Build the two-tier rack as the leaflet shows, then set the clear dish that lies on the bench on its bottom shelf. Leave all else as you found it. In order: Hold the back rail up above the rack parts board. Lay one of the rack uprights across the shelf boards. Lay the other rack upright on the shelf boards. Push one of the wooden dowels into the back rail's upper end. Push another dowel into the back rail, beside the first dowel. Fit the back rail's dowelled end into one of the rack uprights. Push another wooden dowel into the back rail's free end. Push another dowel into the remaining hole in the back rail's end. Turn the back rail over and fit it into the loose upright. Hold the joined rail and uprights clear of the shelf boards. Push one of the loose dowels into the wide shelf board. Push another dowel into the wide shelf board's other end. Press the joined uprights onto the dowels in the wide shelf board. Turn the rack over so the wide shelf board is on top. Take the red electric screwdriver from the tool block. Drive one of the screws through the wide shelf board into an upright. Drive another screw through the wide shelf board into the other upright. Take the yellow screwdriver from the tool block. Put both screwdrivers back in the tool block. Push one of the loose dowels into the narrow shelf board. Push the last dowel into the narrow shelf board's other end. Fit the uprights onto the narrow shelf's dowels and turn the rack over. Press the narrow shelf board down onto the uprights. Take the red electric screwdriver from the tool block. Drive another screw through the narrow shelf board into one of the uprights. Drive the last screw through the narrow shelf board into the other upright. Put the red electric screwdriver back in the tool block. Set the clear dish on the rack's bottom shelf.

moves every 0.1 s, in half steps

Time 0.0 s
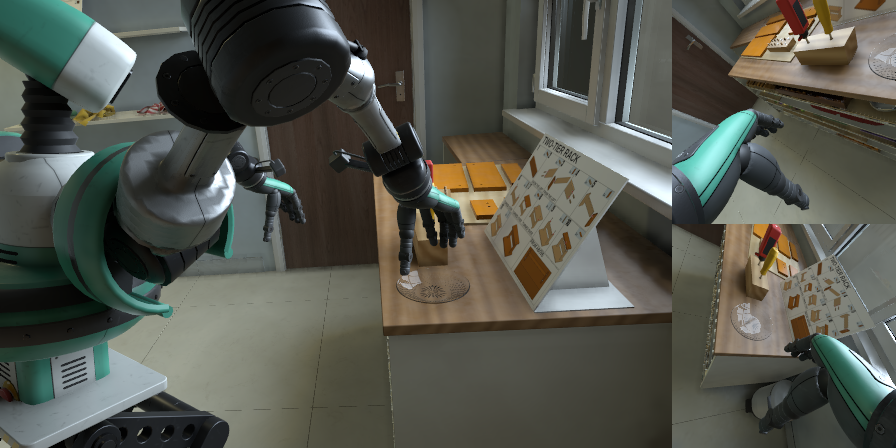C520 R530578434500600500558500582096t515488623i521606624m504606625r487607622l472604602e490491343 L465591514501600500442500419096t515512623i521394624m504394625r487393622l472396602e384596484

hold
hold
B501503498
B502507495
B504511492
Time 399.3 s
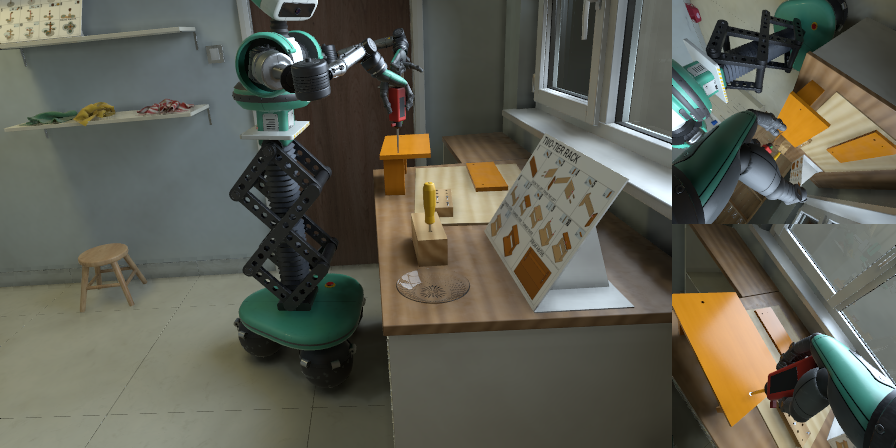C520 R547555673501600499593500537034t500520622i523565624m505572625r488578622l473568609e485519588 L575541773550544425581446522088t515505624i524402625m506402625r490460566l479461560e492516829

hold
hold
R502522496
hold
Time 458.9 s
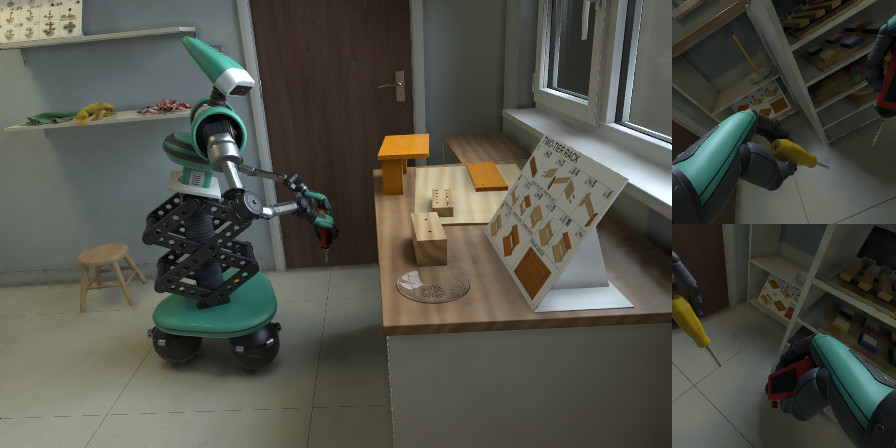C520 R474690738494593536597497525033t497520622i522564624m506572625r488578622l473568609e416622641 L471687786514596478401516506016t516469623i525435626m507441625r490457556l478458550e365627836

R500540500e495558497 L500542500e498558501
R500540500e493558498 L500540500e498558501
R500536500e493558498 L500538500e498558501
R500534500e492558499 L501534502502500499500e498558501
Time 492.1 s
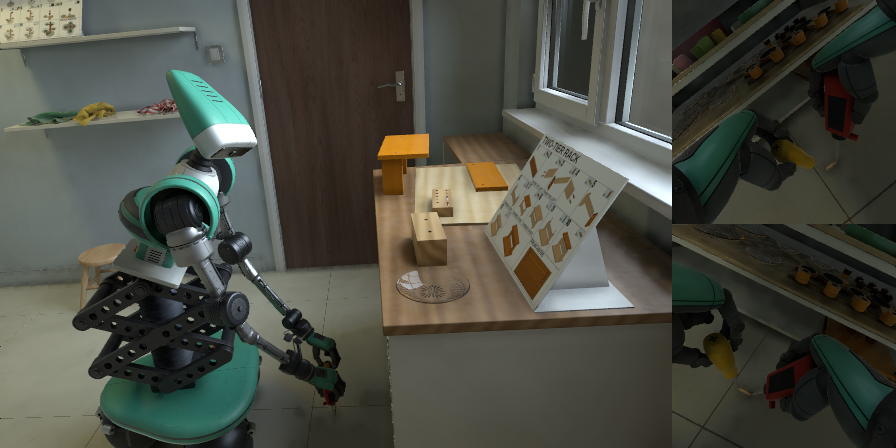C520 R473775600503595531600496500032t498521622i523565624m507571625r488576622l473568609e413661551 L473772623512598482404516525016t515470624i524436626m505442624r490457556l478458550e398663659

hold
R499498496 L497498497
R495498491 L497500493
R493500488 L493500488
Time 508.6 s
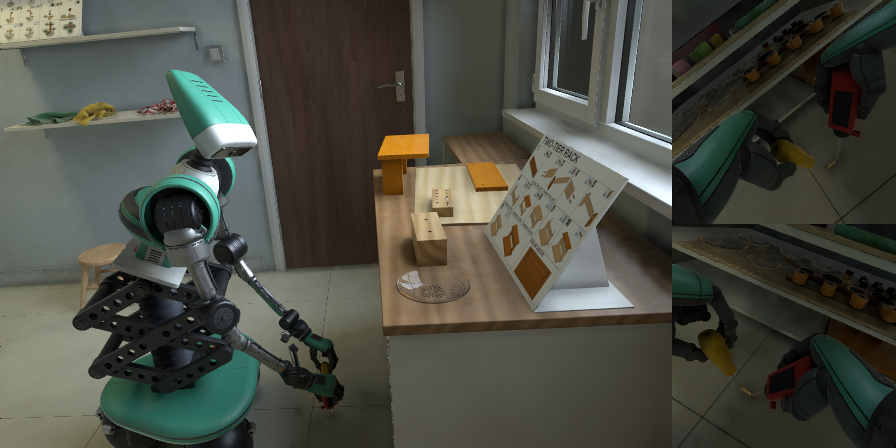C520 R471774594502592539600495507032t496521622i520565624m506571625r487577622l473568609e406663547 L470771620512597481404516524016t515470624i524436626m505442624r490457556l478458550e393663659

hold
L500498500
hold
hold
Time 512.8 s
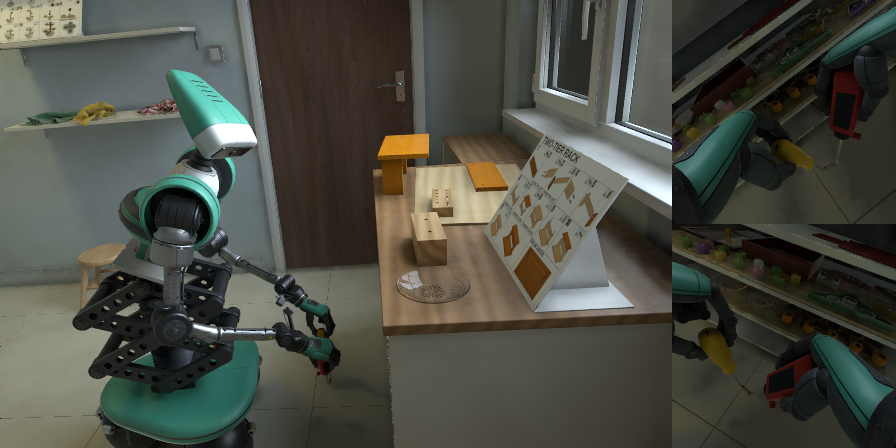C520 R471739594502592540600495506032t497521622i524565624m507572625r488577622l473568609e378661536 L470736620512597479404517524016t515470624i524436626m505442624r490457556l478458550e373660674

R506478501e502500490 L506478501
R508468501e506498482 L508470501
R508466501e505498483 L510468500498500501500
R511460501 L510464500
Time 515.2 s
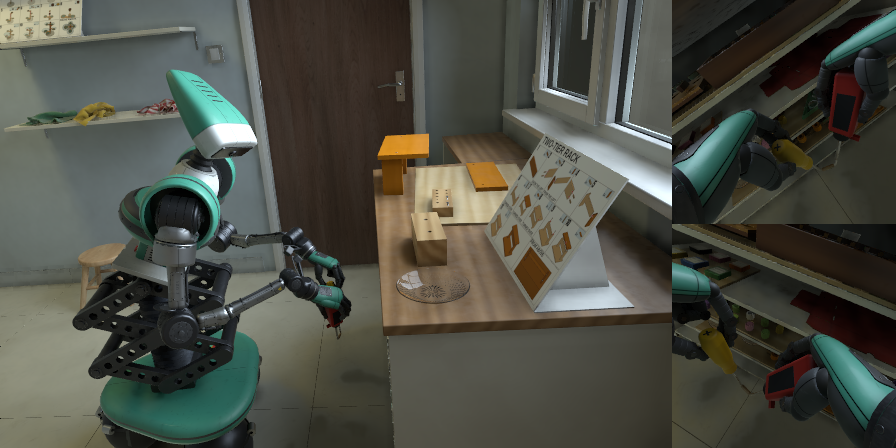C520 R483694595502592539600495506032t498521622i525564624m507572625r489577622l473568609e384661532 L482690621511597477404517524016t515470624i524436626m504442624r490457556l478458550e381659682

R506460501 L506460501
R506458501 L507460499
R506458501 L506460501
R506458501 L504460499
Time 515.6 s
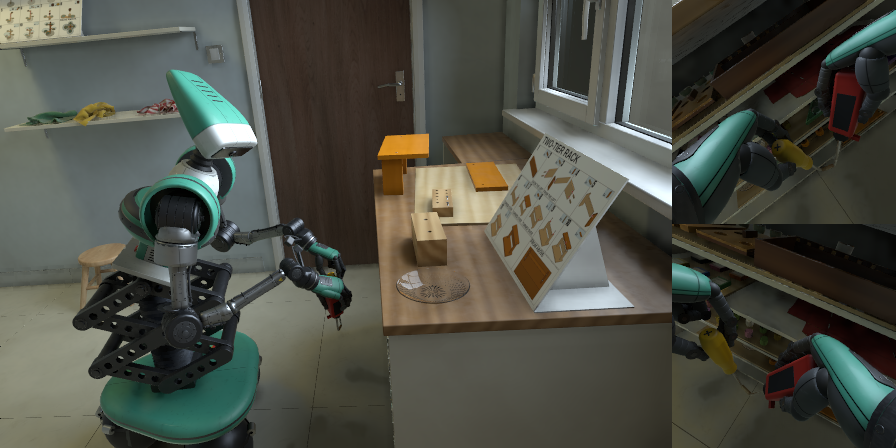C520 R485686595502592539600495506032t498521622i525564624m507572625r489577622l473568609e387662533 L483682621511597477404517524016t515470624i524436626m504442624r490457556l478458550e384659682

R506460501 L504460499497500500500
R506460501 L506460501
R506460501 L506460501
R507458502 L504460499
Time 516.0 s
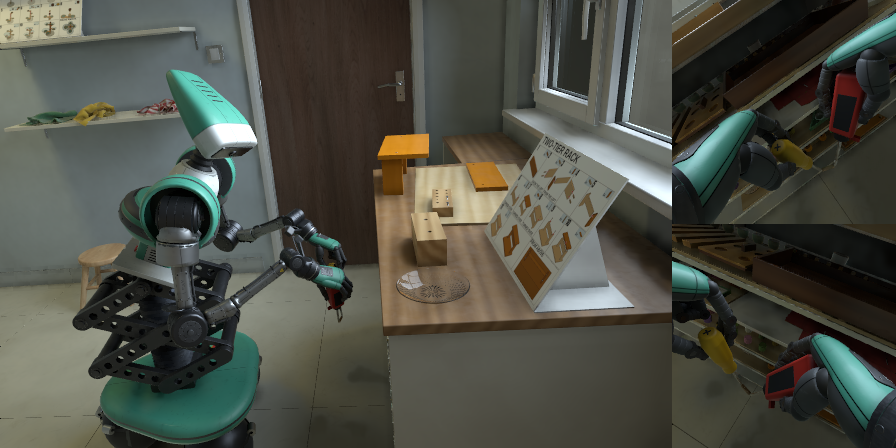C520 R486678595502592539600495506032t498521622i525564624m507572625r489577622l473568609e390662534 L485674622512596476404517524016t515470624i524436626m504442624r490457556l478458550e388659682

R506458501 L504462499
R506458501e526500497 L506460501
R506460501e533498484 L506460501
R506460501t520549480i495475489e538496477 L504460499
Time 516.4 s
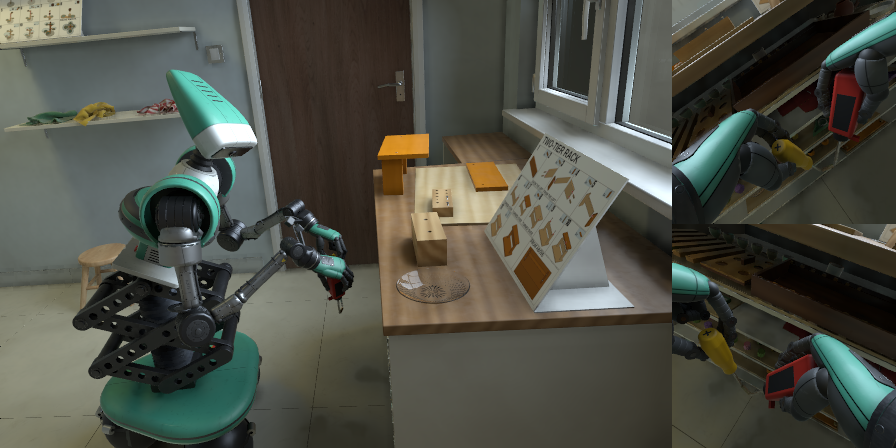C520 R487670595502592539600495506032t498521622i525564624m507572625r489577622l473568609e396662533 L486666622512597477404517524016t515470624i524436626m504442624r490457556l478458550e392659682

R506458501e534496485 L504460499
R504460502 L504462499
R503464500i489480490r501492498 L506466501
R503468500t516545480i491486492m499478492r503489498 L504470502498500501500
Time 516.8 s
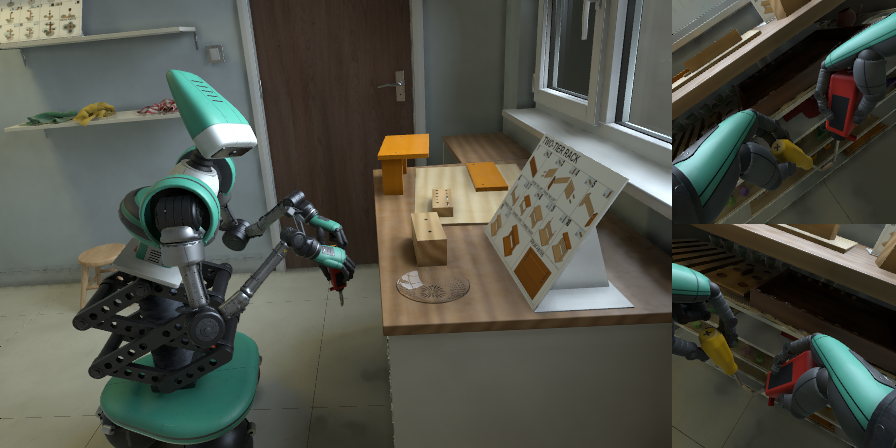C520 R488662595502592539600495506026t502524623i529554621m506575625r487579622l473568609e402662532 L487658622511597477404517524016t515470624i524436626m504442624r490457556l478458550e397659681

R503474500 L503474500
R503484500 L500484500
R500492500
Ri493485492m500477491r501490498
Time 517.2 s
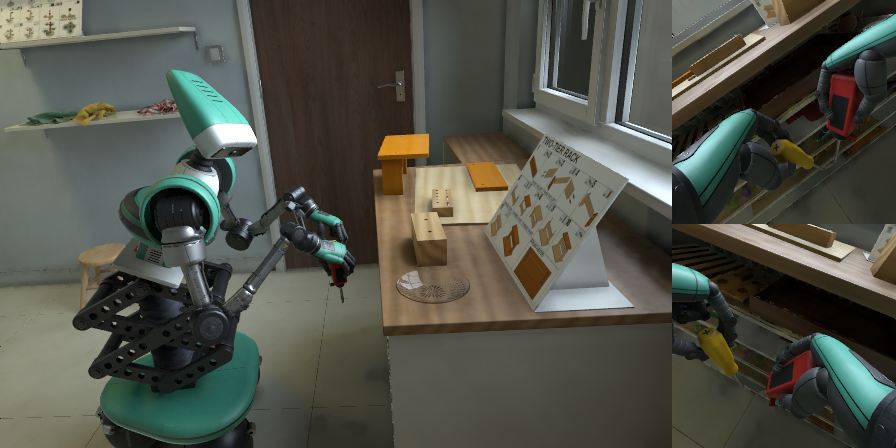C520 R489659595502592540600495506026t501525622i527556622m505575625r489579622l473568609e404662533 L487655622511596476404517524016t515470624i524436626m504442624r490457556l478458550e400658681

hold
Rt515544481i495485493
Ri497485494
hold
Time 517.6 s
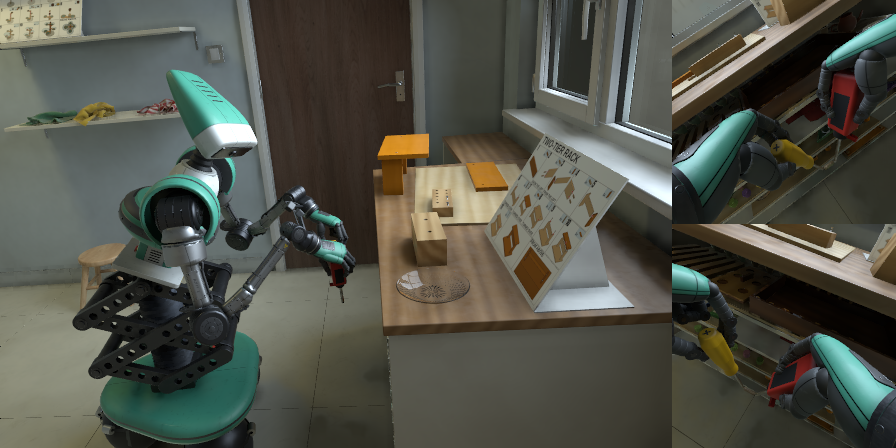C520 R489659595502592540600495506027t500524622i522558622m504575625r490576621l472568609e404662533 L487655622511596476404517524016t515470624i524436626m504442624r490457556l478458550e400658681

hold
hold
Rt516544481i499486494l503500500
hold
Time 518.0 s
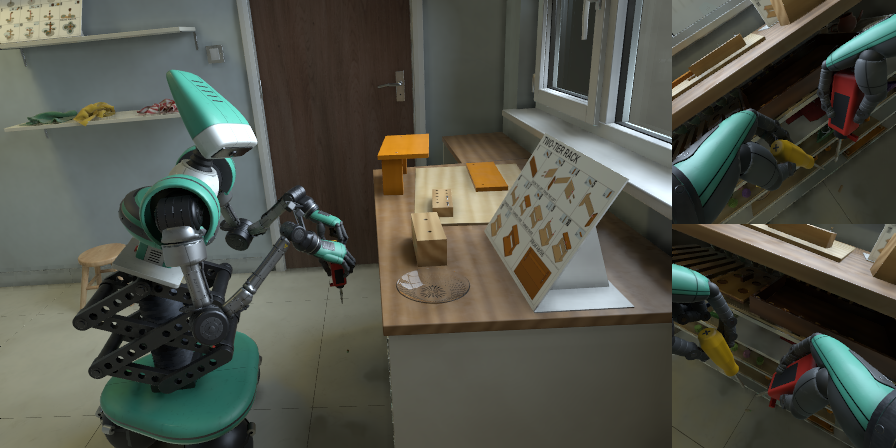C520 R489659595502592540600495506027t499524622i521559622m504575625r490576621l471568609e404662533 L487655622511596476404517524016t514470624i524436626m505442624r490457556l478458550e400658681

hold
Rt514544481r500493499l503500500
hold
hold
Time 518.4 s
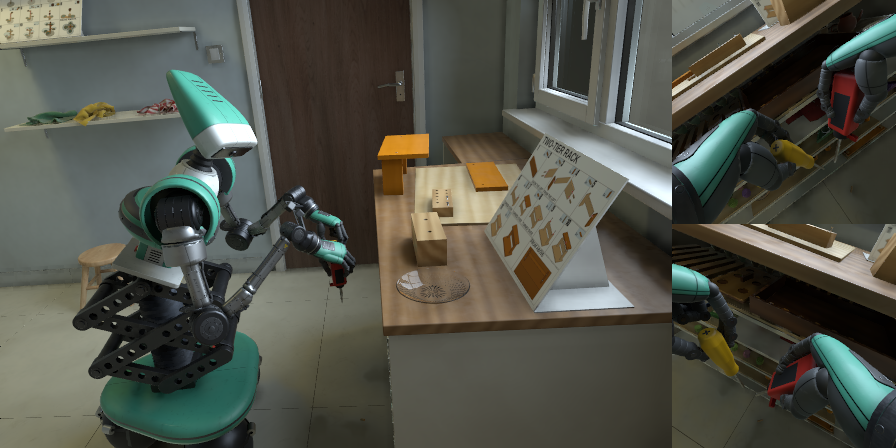C520 R489659595502592540600495506027t499525622i522558622m505575625r490577621l472569610e404662533 L487655622511596476404517524016t514470624i524436626m505442624r490457556l478458550e400658681

hold
hold
hold
Rt514544481l504499499
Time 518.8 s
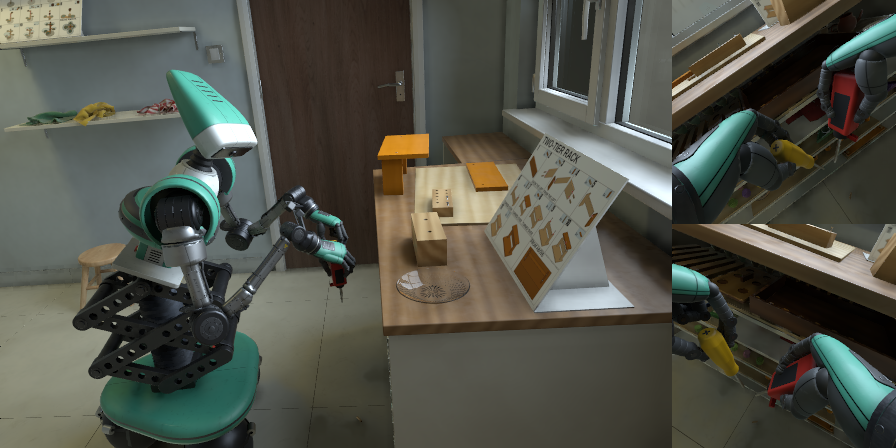C520 R489659595502592540600495506027t499525622i522558622m505575625r490577622l472569610e404662533 L487655622511596476404517524016t514470624i524436626m505442624r490457556l478458550e400658681

hold
hold
R497516497 L497516500
R493544495 L493544503
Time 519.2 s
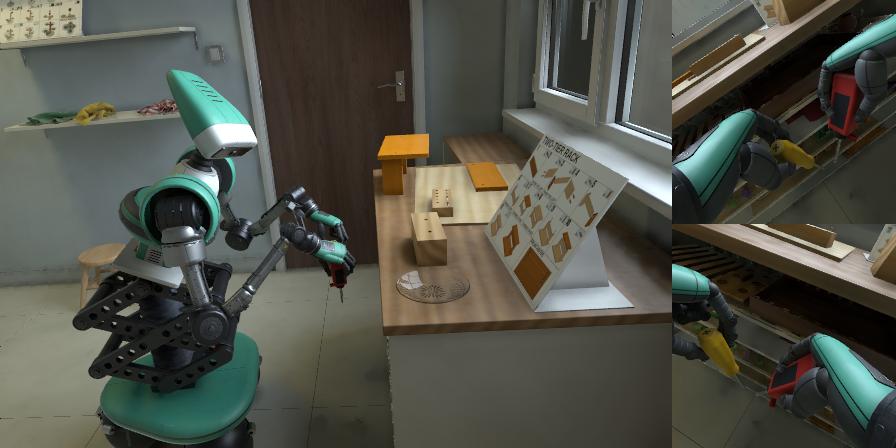C520 R489660595502592540600495506027t498525622i522558622m505575625r490577621l473569609e403662532 L487656622511596476404517524016t514470624i524436626m505442624r490457556l478458550e399658681

R492568493t513543482i498487495l504499500 L489568506502500499500
R491576495502500499500 L488580507
R491582492 L488586507
R490584490502500499500 L488586507
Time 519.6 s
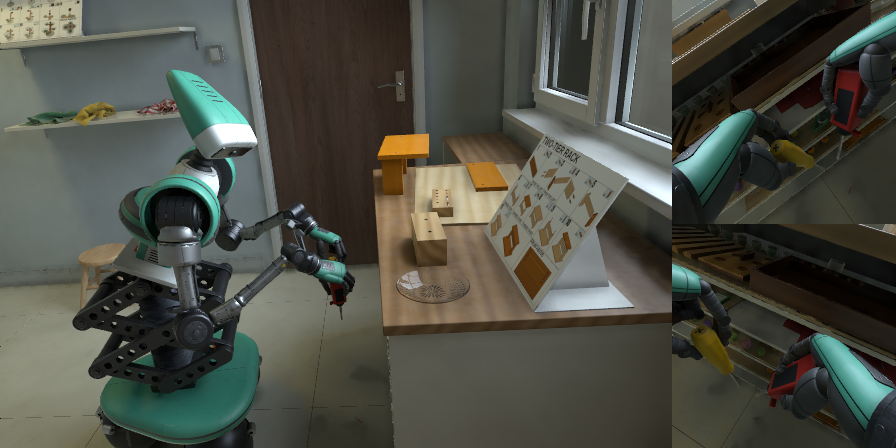C520 R487676594502591540600495507027t498524622i522558622m505574625r490577622l473569609e393661529 L485673623511597476404517524016t514470624i524436626m505442624r490457556l478458550e388659683

R490586490 L488586507
R488586492 L488586507502500499500e468496508
R489584493502500499500 L488586507
R489584493 L488586507
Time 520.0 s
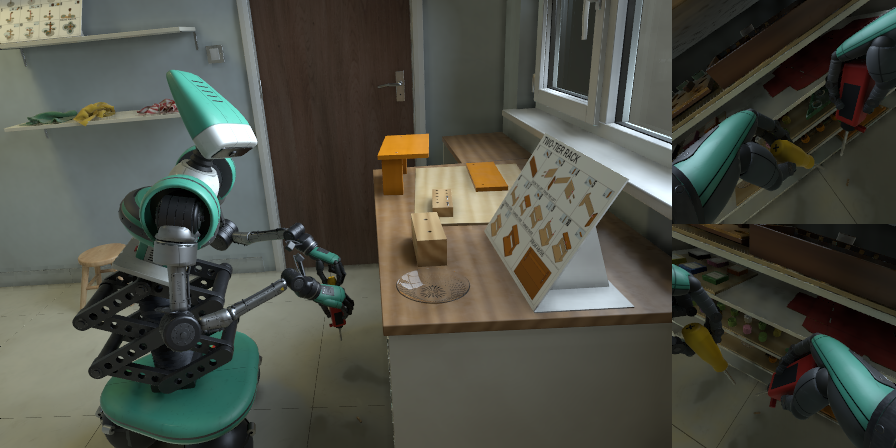C520 R485695592502591542600494507027t498524622i522558622m505574625r490577622l473569609e386660527 L483691625511597477404517524016t514470624i524436626m505442624r490457556l478458550e381658684

R488584492t513544482i498489496r499493499l505499499 L487586506
R487584493503502500500 L483586504
R483584495 L480584503
R481584495 L478584502503500500500
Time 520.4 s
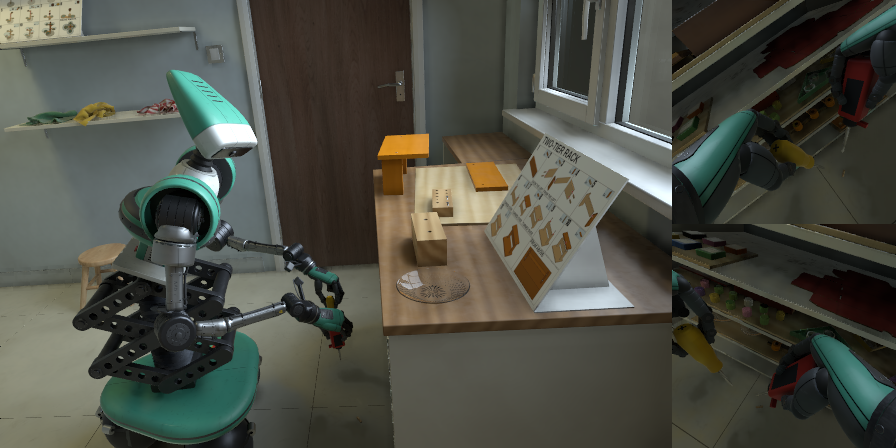C520 R482714591502590543600495506027t497524622i521558622m505574625r489577622l472569609e383660527 L480710626511597477404517524016t514470624i524436626m505442624r490457556l478458550e377658683

R481582495 L478584502
R482582494502500499500 L477584500
R482582497 L477584500
R482582497 L477584500
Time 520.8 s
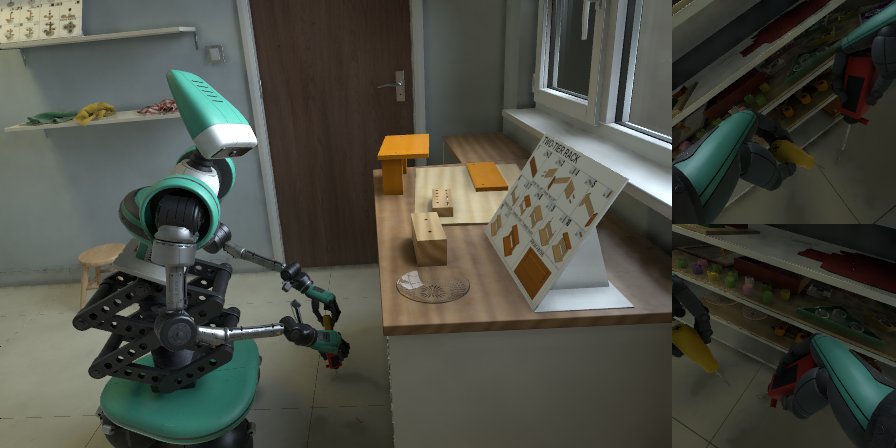C520 R478732590503590544600494506027t497524622i521558622m505574625r489577622l472569609e384660528 L475729626511597478404516524016t514470624i524436626m505442624r490457556l478458550e375659680

R482582497500500500500 L478582502
R482580494 L478580502502500499500
R482576494502500499500 L480576501
R485570497 L482572499
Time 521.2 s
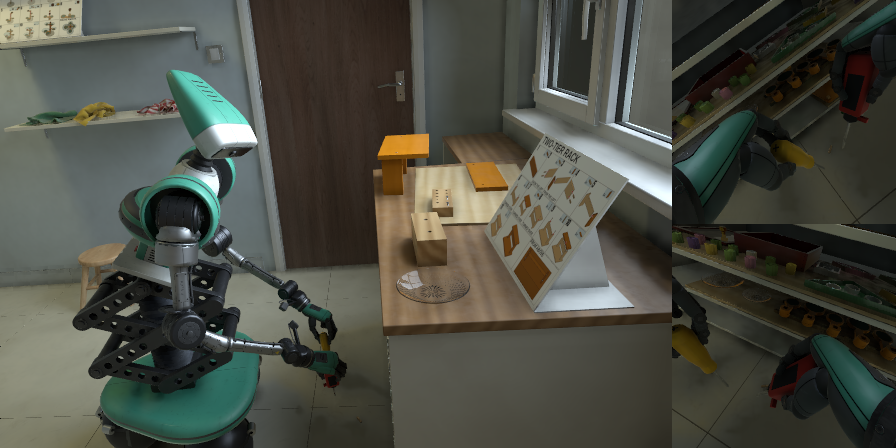C520 R475750590503589545600494506027t497524622i521558622m505574625r489577622l472569609e389662530 L471746626512597479404517524016t514470624i524436626m505442624r490457556l478458550e377661676

R486562496t514544481i498490496r499492499l506499499 L484562503
R487554497 L486554501
R489544499500500500500 L487546500
R492536499 L489538499
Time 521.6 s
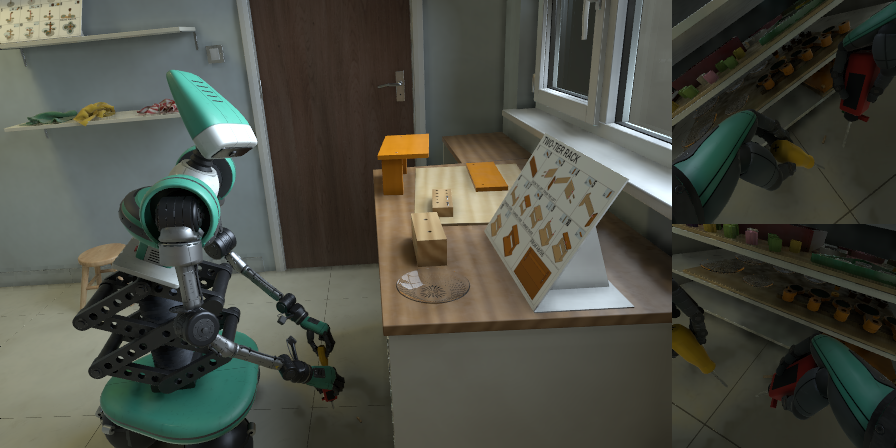C520 R472763589503589546600493507027t496524621i521558622m505574625r488577622l472569609e397662533 L468759626512597479404517524016t514470624i524436626m505442624r490457556l478458550e381662672

R494524499 L493524501
L497508500
Ri499491497r500492498l507499500
R500498497
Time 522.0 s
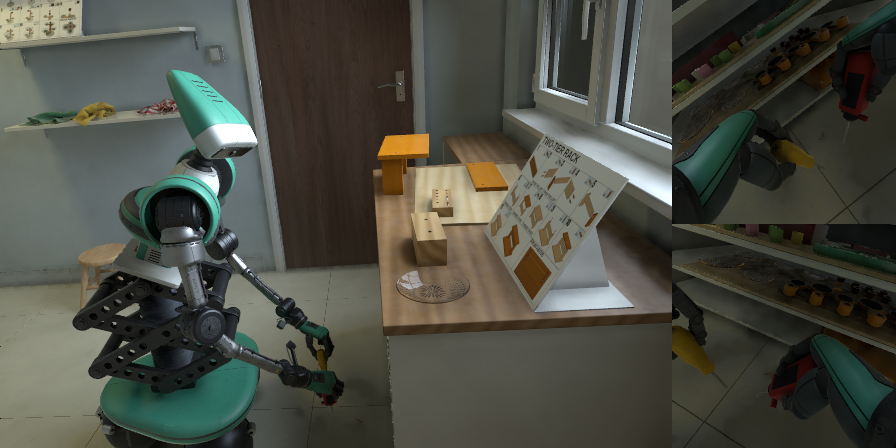C520 R471766589503589546600494506027t496524621i521558622m505574625r488577622l472570609e399662534 L467762626512597479404517524016t514470624i524436626m505442624r490457556l478458550e383662671

hold
L500500500
B503499500
B510496500
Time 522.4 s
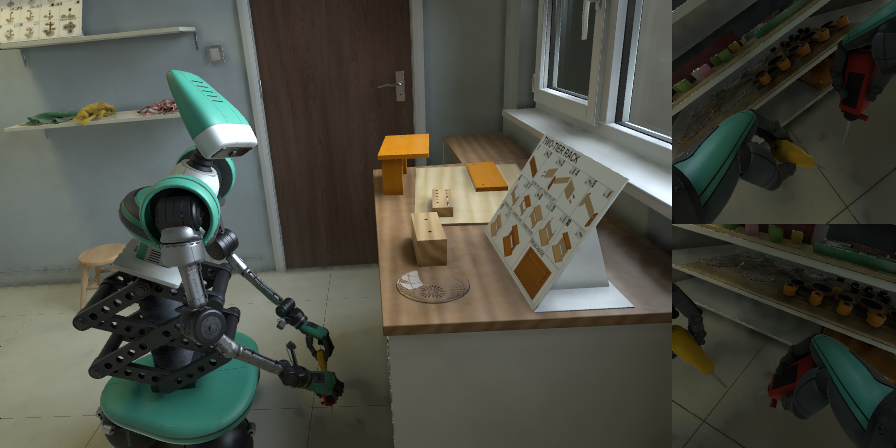C520 R472766589503589546600494506027t496524621i521558623m505574625r488577621l473570609e400662534 L467762626512597479404517524016t514470624i524436626m505442624r490457556l478458550e383662670

L500498500501500502500 B519492500
B527488500
B532486500
R500498500 B534485500
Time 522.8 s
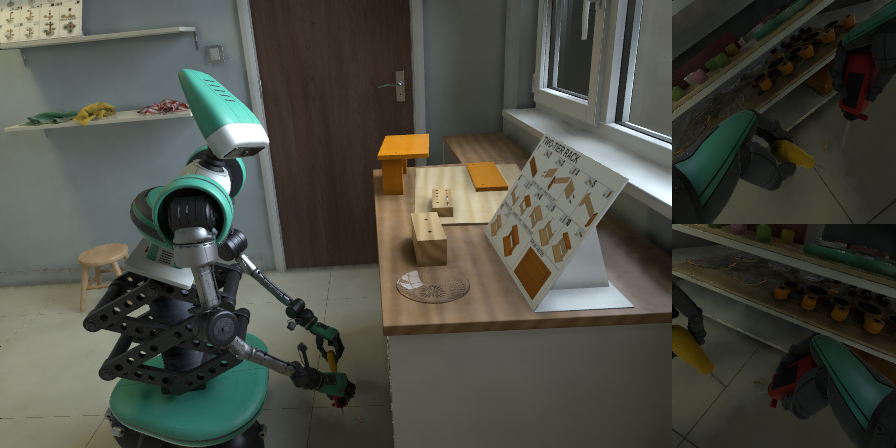C520 R482766585503589546600494506027t496524621i521558623m505574625r488577621l473570609e411663530 L478762623511597479404516524016t514470624i524436626m505442624r490457556l478458550e394662667

B533486500
B529488500
B522491500
B513494500
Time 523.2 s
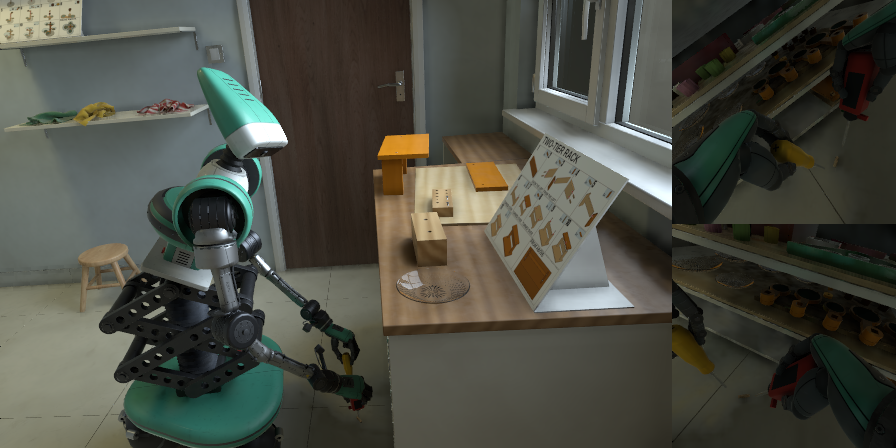C520 R495766581502589546600494507027t496524621i521558623m505574625r488577621l473570609e423663526 L491762618511597479404516524016t514470624i524436626m505442624r490457556l478458550e407662663

hold
hold
hold
L500500500
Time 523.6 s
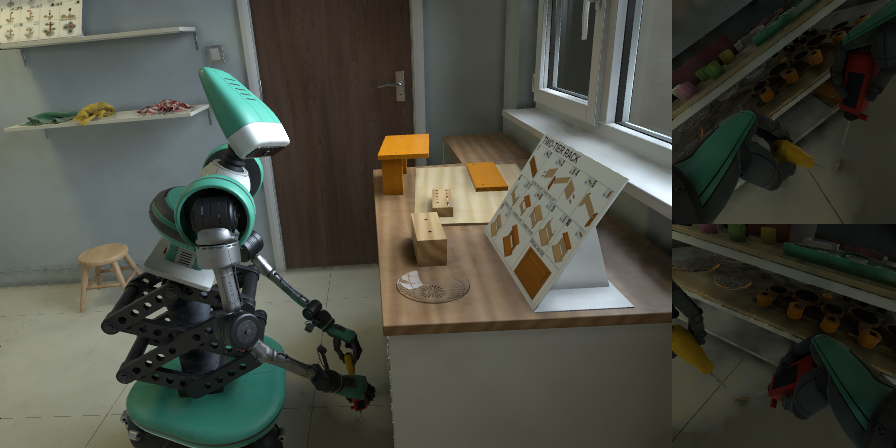C520 R496766581503589546600494507027t496524621i521558623m505574625r488577621l473570609e424662526 L492762618511597479404516524016t514470624i524436626m505442624r490457556l478458550e408662662

hold
hold
hold
R498506507 L496508495
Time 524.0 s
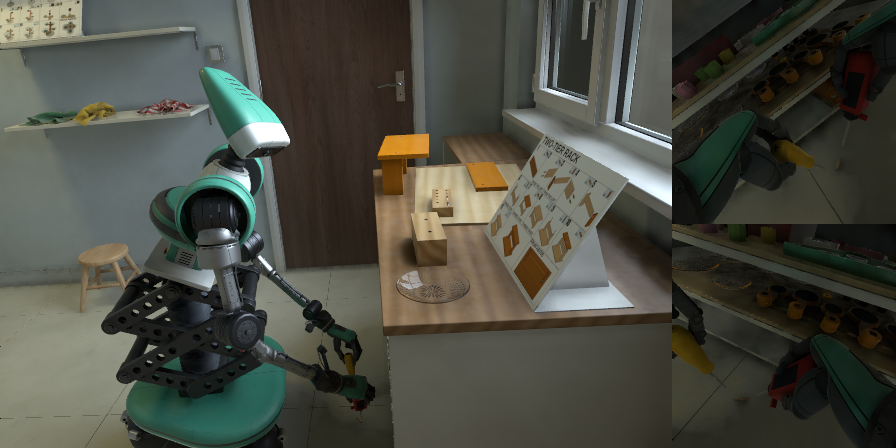C520 R496766581503589546600494506027t496524621i521558623m505574625r488577621l473570609e424662526 L492762618511597479404516524016t514470624i524436626m505442624r490457556l478458550e408662662

R498514514 L493518488
R498516520 L492524483
R499516518 L493522485
R498520514 L494524489
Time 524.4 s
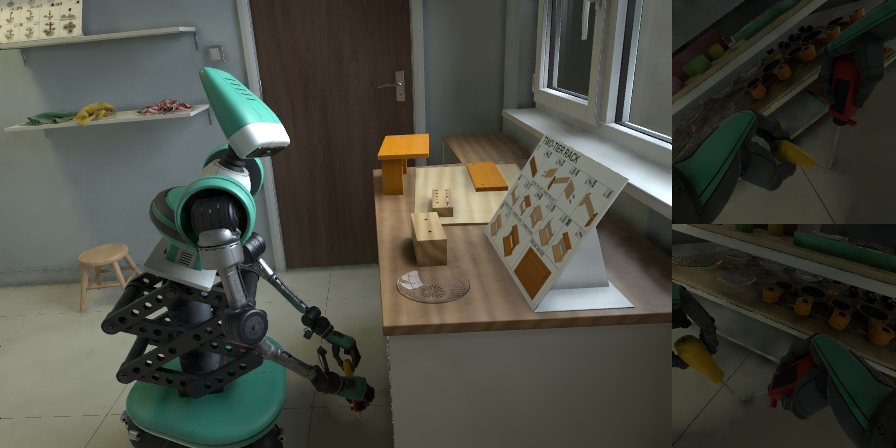C520 R496770585503589546600494507027t496524621i521558623m505574625r488577621l473570609e428663531 L490767615511597479404516524016t514470624i524436626m505442624r490457556l478458550e410663658

R499520511 L495524494
R499518506t513544481i498492497r499493499l507499499 L497522497
R501514502 L499516498
L500508500
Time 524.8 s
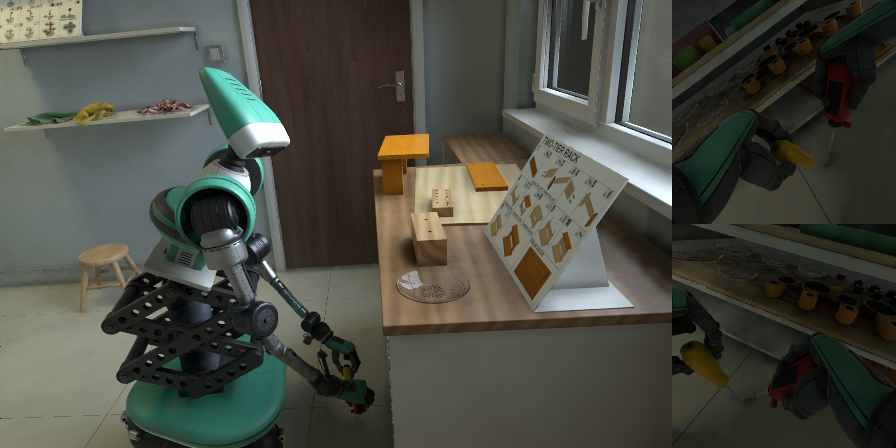C520 R496774586503589546600494507027t496524621i521558623m505574625r488577621l472570609e434662537 L490772614511597479404516524016t514470624i524436626m505442624r490457556l478458550e415663655

hold
L500498500
hold
hold
R501502502 L500502500
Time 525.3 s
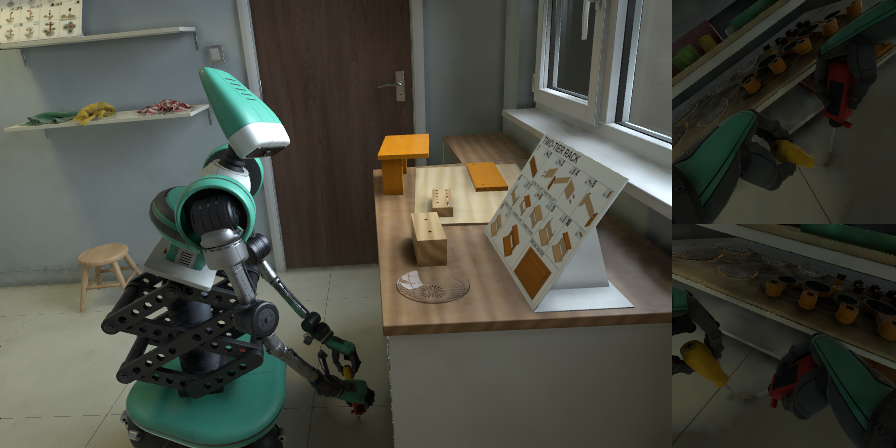C520 R496774586503589546600494506027t496524621i521558623m505574625r488577621l472570609e435662537 L490772614511597479404516524016t514470624i524436626m505442624r490457556l478458550e415663654

R503506503497500500500 L499504498
R504506505 L499506498
R504506505496500501500 L499504498
R503504503 L502502499
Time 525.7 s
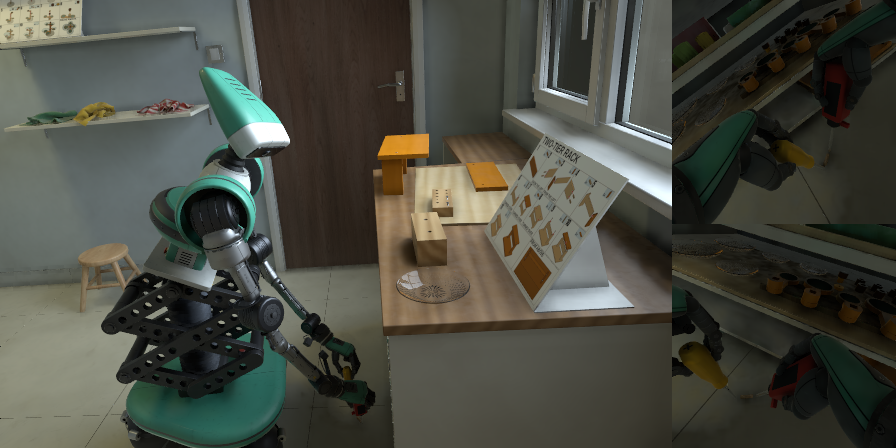C520 R496776587502590544600494507027t496524621i521558623m505574625r488577621l472570609e438661541 L490773614511597479404516524016t514470624i524436626m505442624r490457556l478458550e416663653

R503502503 L502502499
hold
R501500502
Ri499493498
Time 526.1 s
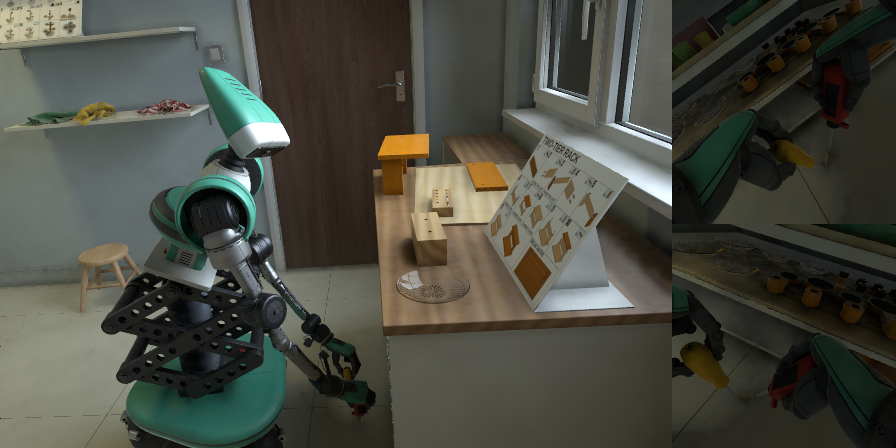C520 R496776587502590544600494507027t496524621i521558623m505574625r488577621l472570609e439661543 L490774614511597479404516524016t514470624i524436626m505442624r490457556l478458550e417663653

hold
R500500500
hold
hold
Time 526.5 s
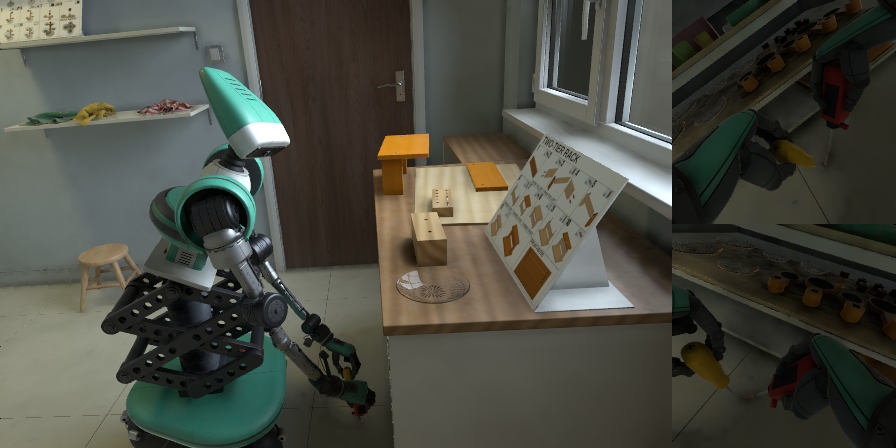C520 R496777587502590544600494507027t496525621i521558623m505574625r488577621l472570609e440661544 L490774614511597479404516524016t514470624i524436626m505442624r490457556l478458550e417663653

hold
L501500502
L504500502
hold
hold
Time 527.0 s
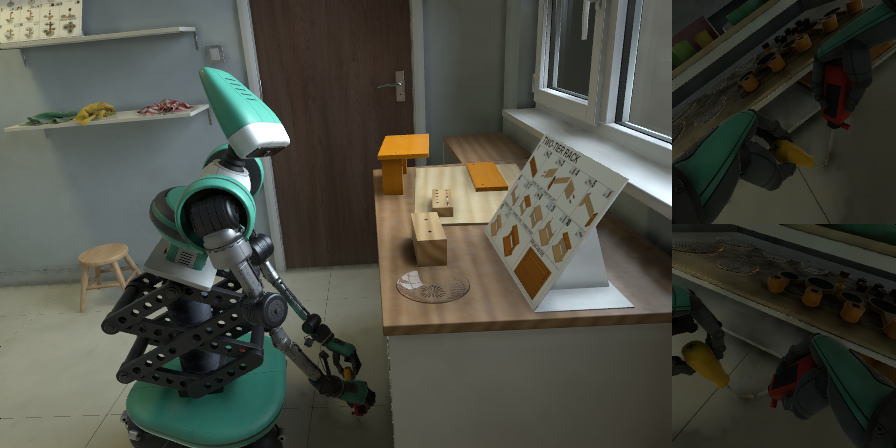C520 R496777587502590544600494507027t496524621i521558623m505574625r488577621l472570609e440661544 L490774614511597479404516524016t514470624i524436626m505442624r490457556l478458550e418663653

L500498500
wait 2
R501500502 Lt508457476
L502498499
R500498503
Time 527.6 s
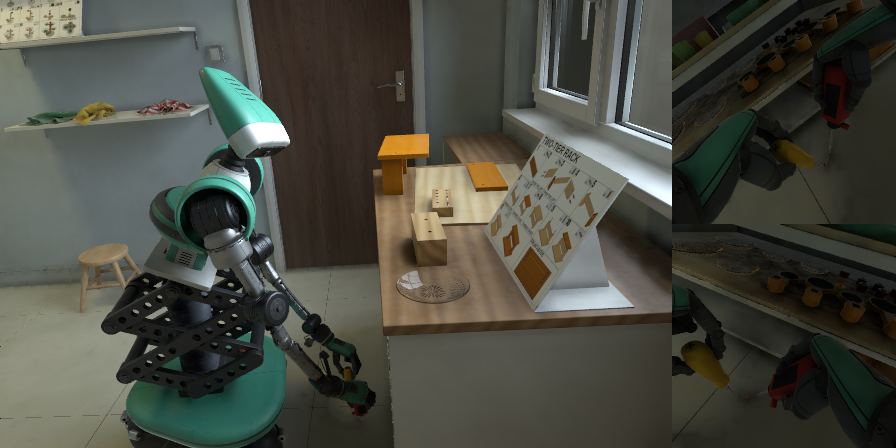C520 R496777587502590544600494507027t496525621i521558623m505574625r488577621l472570609e441660546 L491774614511597479404516524016t515470623i524436626m505442624r490457556l478458550e418663653

L500498497
R500498503 L500498497
hold
R500498503 L502500496
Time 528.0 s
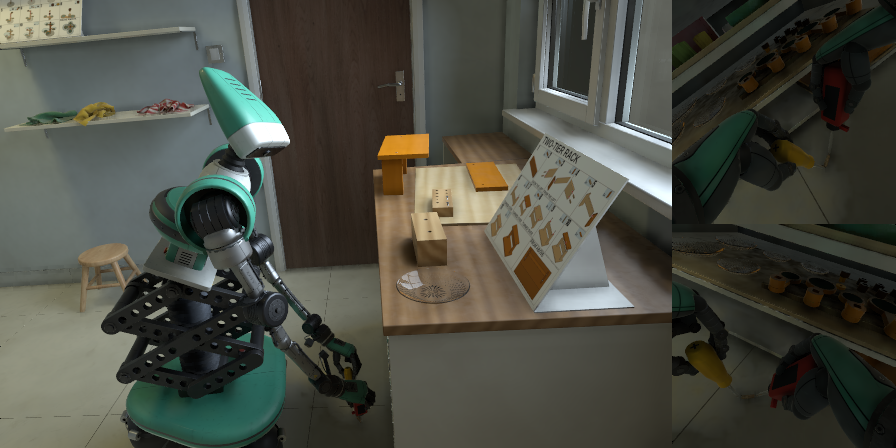C520 R496777587502590544600494507027t496524621i521558623m505574625r488577621l472570609e440660545 L491774614511597479404516524016t515470623i524436626m505442624r490457556l478458550e418663652

hold
hold
hold
hold
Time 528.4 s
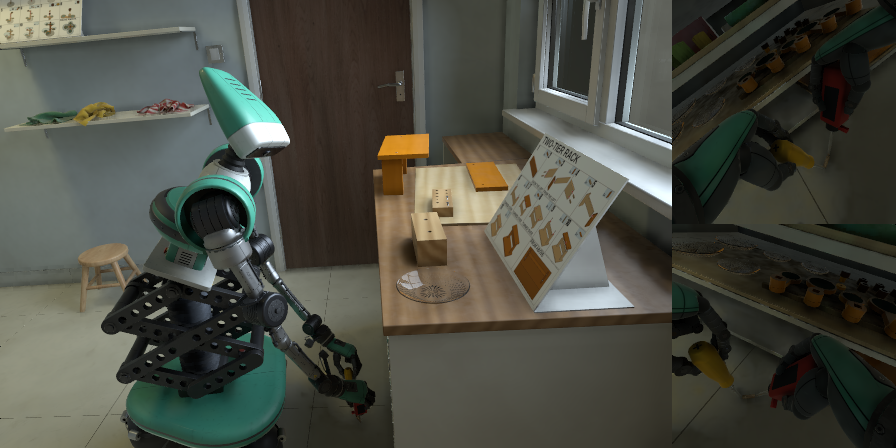C520 R496777588502590544600494507027t496524621i521558623m505574625r488577621l472570609e440661545 L491774613511597479404516524016t515470623i524436626m505442624r490457556l478458550e419663652

L500498500
hold
hold
hold
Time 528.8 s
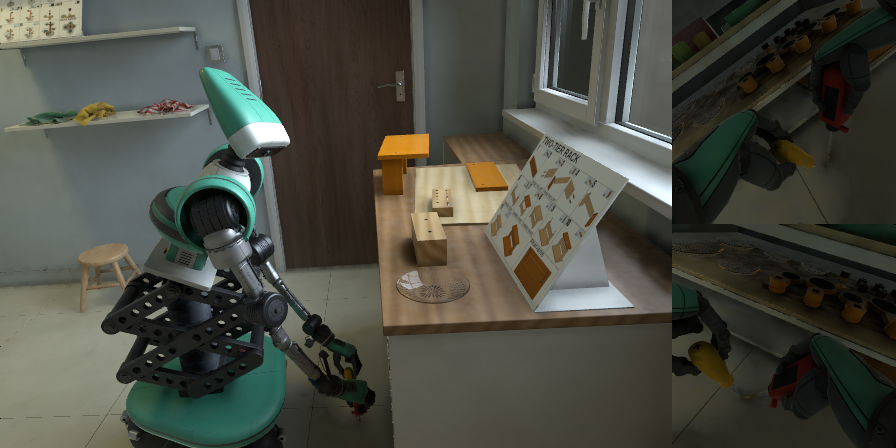C520 R496777588502590544600494507027t496524621i521558623m505574625r488577621l472570609e440661545 L491774613511597479404516524016t515470623i524436626m505442624r490457556l478458550e419663652

R500500500
R498500501 L502498499
hold
hold
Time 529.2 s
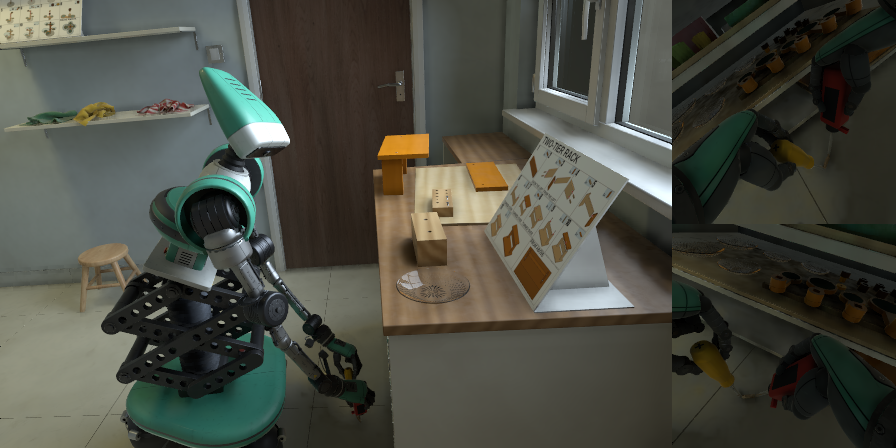C520 R496777588502590544600494507027t496525621i521558623m505574625r488577621l472570609e440660546 L491774613511597480404516524016t515470623i524436626m505442624r490457556l478458550e419663652

hold
L503498500
R497498500
R496498498 L504498502
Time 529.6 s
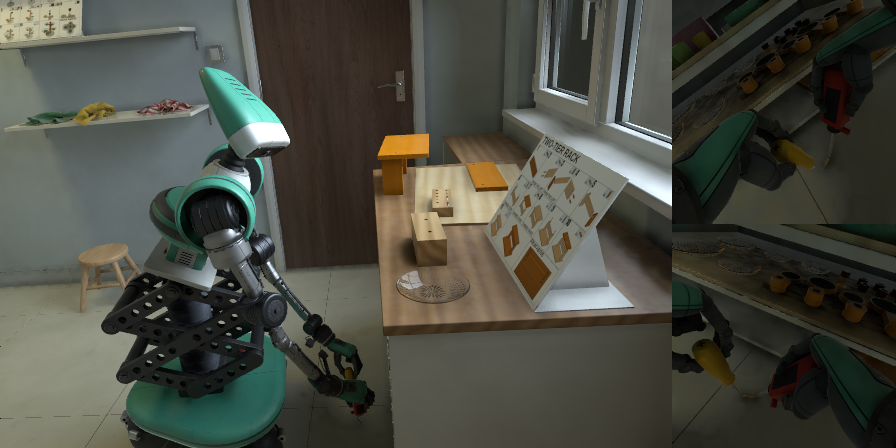C520 R495777588502590543600494507027t496525621i521558623m505574625r488577621l472570609e440661545 L491774613511597480404516524016t515470623i524436626m505442624r490457556l478458550e419663652

R496498498
R497498500 L506498501
R494500499
L504498499
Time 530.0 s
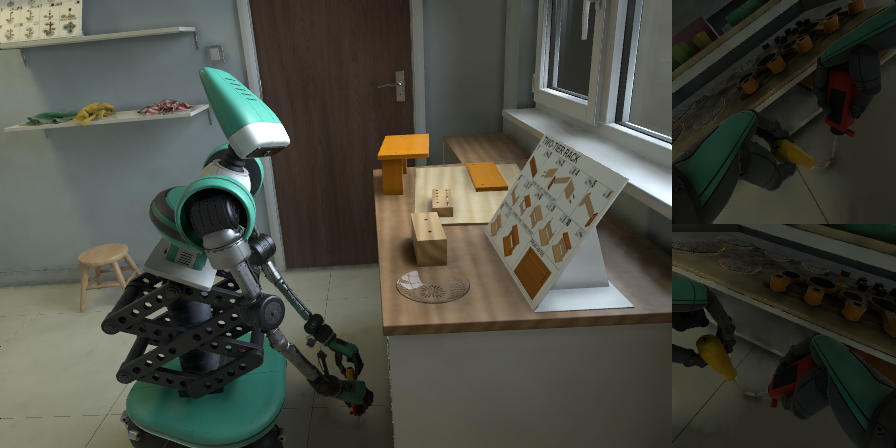C520 R494777588502590543600494507027t496525621i521558623m505574625r488577621l472570609e438661544 L492774614511597480404516524016t515470623i524436626m505442624r490457556l478458550e420663652

R497498500 L504500499
R496498501
R496498501 L504498499
R496498501
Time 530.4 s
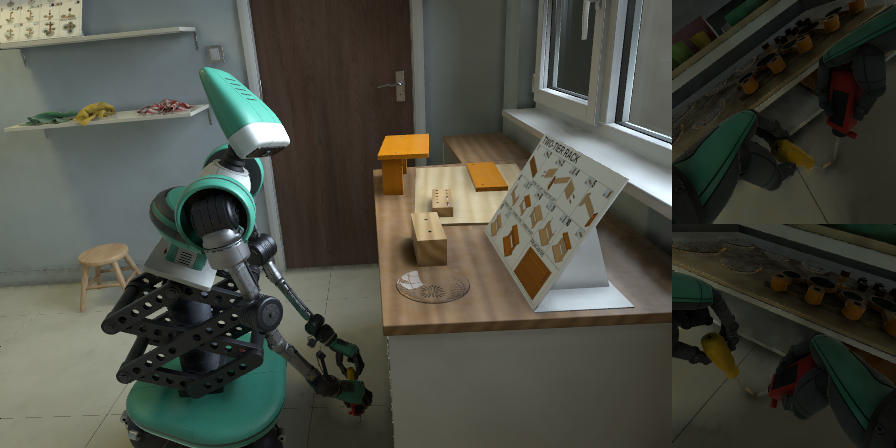C520 R494777588502590543600494507027t496524621i521558623m505574625r488577621l472570609e437662543 L493774613511597480404516524016t515470624i524436626m505442624r490457556l478458550e421663651

L503498500
hold
hold
hold
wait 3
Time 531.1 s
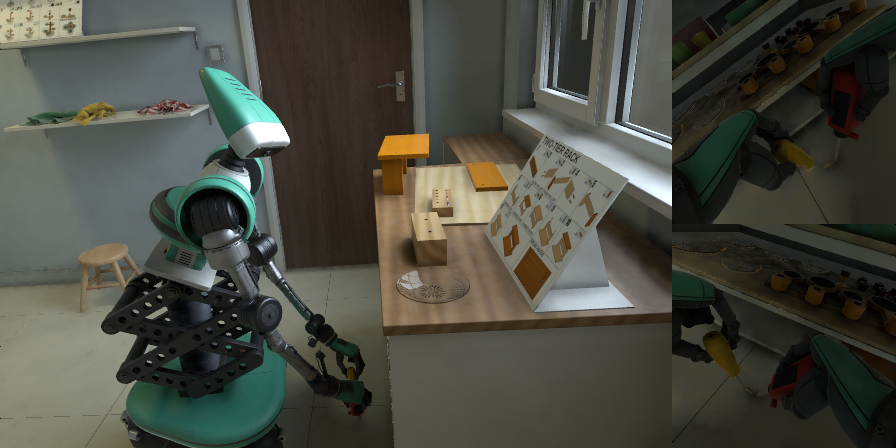C520 R493777588502590543600494507027t496524621i521558623m505574625r488577621l472570609e436662542 L494774613511597480404516524016t515470624i524436626m505442624r490457556l478458550e421663651

hold
hold
R500496500 L502496499
R500494500 L502494499
R500492500 L500492500
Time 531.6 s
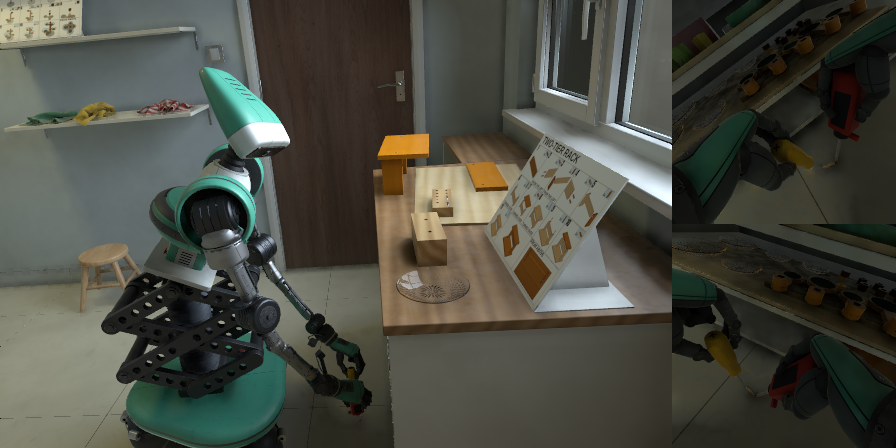C520 R493776588502590543600494507027t496524621i521558623m505574625r488577621l472570609e435662541 L494773613511597480404516524016t515470624i524436626m505442624r490457556l478458550e421663652

R500492500 L497492500
R499492498 L499492498
R502490499 L499494498
hold
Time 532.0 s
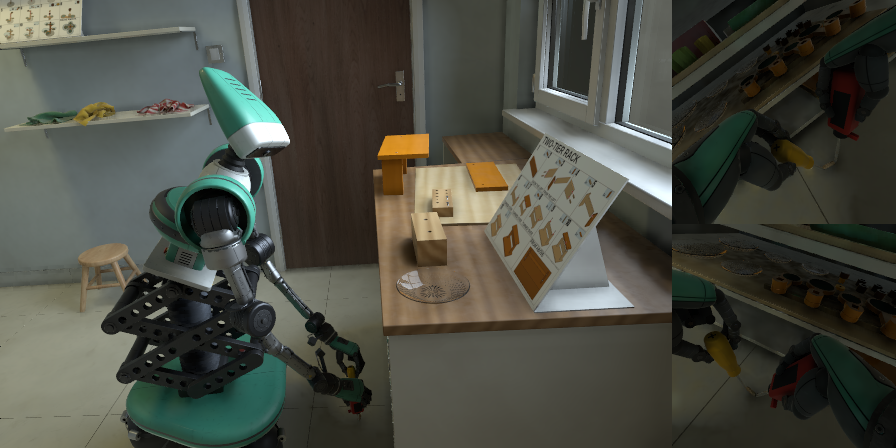C520 R493775588502590543600494507027t496524621i521558623m505574625r488577621l472570609e432663539 L494772613511597480404516524016t515470624i524436626m505442624r490457556l478458550e419663652

hold
L500498500
hold
hold
